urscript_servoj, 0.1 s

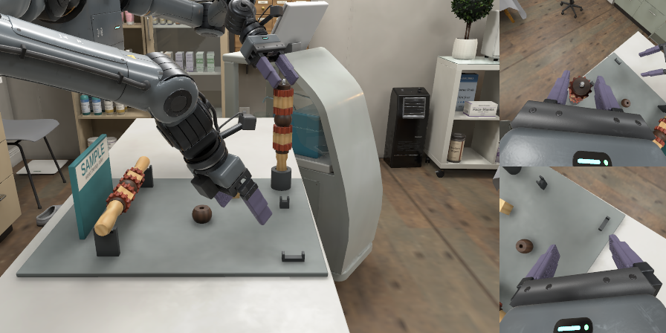R joints -8 87 -20 131 -36 -17 -106, 380 -301 121, 42 34 -84, 67 -74 4, 94. L joints 65 46 -63 128 -58 -28 -77, 476 33 287, 49 -58 -64, -76 -65 0, 48. Torso joints 478. Camera 384 -1022 476, 1 93 -36, 100 -1 0
servoj([-0.1326, 1.5117, -0.3538, 2.2935, -0.6355, -0.2963, -1.8507]) # right
rq_move(0) # right
servoj([1.1322, 0.8112, -1.1049, 2.2394, -1.0073, -0.4848, -1.3422]) # left
rq_move(126) # left
set_torso([0.478])

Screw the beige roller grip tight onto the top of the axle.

servoj([0.0246, 1.4015, -0.5818, 2.3033, -0.4881, -0.3717, -1.9502]) # right
